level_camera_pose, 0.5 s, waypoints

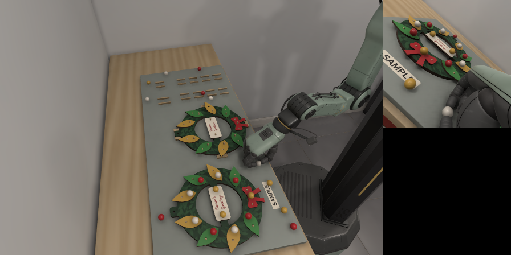R 215 764 540, -3 100 -1, -95 -3 -31, 6, tips 22 37 128, 24 72 130, 8 52 89, -14 49 79. Base. Camera 1636, -2 72 69, 100 3 0
R554691385497600499405497469006t500500500i500500500m500500500r500500500 B500500500

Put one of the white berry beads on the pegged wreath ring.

R554692385498600499405498469000t501504499i500497500m500499492r500501493
